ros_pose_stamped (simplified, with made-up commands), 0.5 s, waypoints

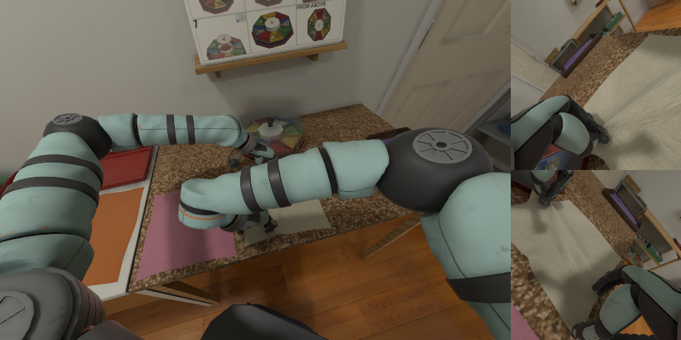R 352 127 837, -8 13 -99, 52 -84 -15, 54, tips 13 6 104, 18 72 105, 4 73 106. L 559 157 832, 0 -1 -100, -53 85 0, 0, tips 9 -41 99, 16 -29 100, 4 -50 104. Base. Head 20 36. Camera 202 32 1265, 60 28 -75, 33 -94 -8
right_pose: {position: {x: 0.3517, y: 0.1267, z: 0.8373}, orientation: {x: -0.958, y: -0.276, z: 0.021, w: 0.074}}
right_gripper: {position: 0.0541}
right_thumb: {thumb_x: 0.0127, thumb_y: 0.0061, thumb_z: 0.1045}
right_index: {index_x: 0.0175, index_y: 0.0725, index_z: 0.1051}
right_middle: {middle_x: 0.0037, middle_y: 0.0729, middle_z: 0.1055}
left_pose: {position: {x: 0.5592, y: 0.1570, z: 0.8315}, orientation: {x: 0.273, y: -0.962, z: 0.003, w: 0.002}}
left_gripper: {position: 0.0000}
left_thumb: {thumb_x: 0.0095, thumb_y: -0.0411, thumb_z: 0.0992}
left_index: {index_x: 0.0162, index_y: -0.0293, index_z: 0.0997}
left_middle: {middle_x: 0.0039, middle_y: -0.0503, middle_z: 0.1036}
base: {forward: 0.0000, left: 0.0000, turn_left: 0.000}
head: {pan: 0.351, tilt: 0.621}

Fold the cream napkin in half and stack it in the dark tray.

right_pose: {position: {x: 0.3800, y: 0.0835, z: 0.8353}, orientation: {x: -0.961, y: -0.277, z: 0.009, w: 0.024}}
right_gripper: {position: 0.0535}
right_thumb: {thumb_x: 0.0128, thumb_y: 0.0062, thumb_z: 0.1045}
right_index: {index_x: 0.0175, index_y: 0.0719, index_z: 0.1053}
right_middle: {middle_x: 0.0037, middle_y: 0.0723, middle_z: 0.1047}
left_thumb: {thumb_x: 0.0161, thumb_y: -0.0577, thumb_z: 0.0900}
left_index: {index_x: 0.0146, index_y: -0.0186, index_z: 0.0926}
left_middle: {middle_x: 0.0041, middle_y: -0.0424, middle_z: 0.1001}
base: {forward: 0.0000, left: 0.0001, turn_left: 0.000}
